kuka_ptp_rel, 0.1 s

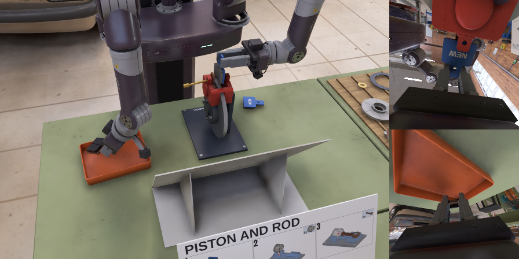R joints 3 45 30 95 -42 39 168, 336 -298 873, -36 -40 -84, 75 -66 0, 24. L joints 23 35 29 120 -115 -88 -4, 296 68 1098, -4 -100 0, 100 -4 -1, 24. Torso joints 779. Base. Camera 1021 -254 1619, -66 22 -72, 30 95 2

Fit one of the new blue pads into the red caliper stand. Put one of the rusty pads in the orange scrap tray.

R: PTP_REL {A1 0.01, A2 0.42, A3 0.08, A4 -0.38, A5 -0.11, A6 -0.10, A7 0.13}
R: GRIP(0.5)
L: PTP_REL {A1 0.37, A2 0.30, A3 0.01, A4 -0.31, A5 -0.37, A6 0.03, A7 0.00}
L: GRIP(0.0)
